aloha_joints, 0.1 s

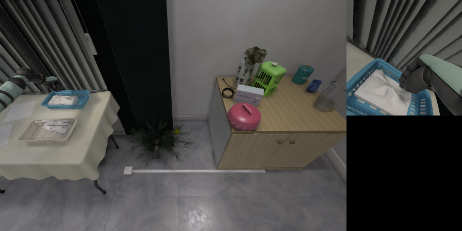R joints 2 42 57 1 -61 -1, 724 -6 228, 2 -1 -100, 100 -3 2, 0, tips 15 43 124, 21 54 125, 5 51 125, -11 51 121, -29 52 110. Torso joints 270. Base. Camera -116 -885 895, 67 5 -74, 4 -100 -3
[0.027, 0.735, 1.000, 0.009, -1.068, -0.012, 0.00, 0.015, 0.043, 0.124, 0.021, 0.054, 0.125, 0.005, 0.051, 0.125, -0.011, 0.051, 0.121, -0.029, 0.052, 0.110, 0.270, 0.000, 0.000, 0.000]

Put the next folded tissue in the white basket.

[0.027, 0.739, 0.973, 0.009, -1.045, -0.011, 0.13, 0.015, 0.029, 0.125, 0.023, 0.067, 0.127, 0.005, 0.064, 0.126, -0.013, 0.064, 0.122, -0.032, 0.066, 0.111, 0.270, 0.000, 0.000, 0.000]
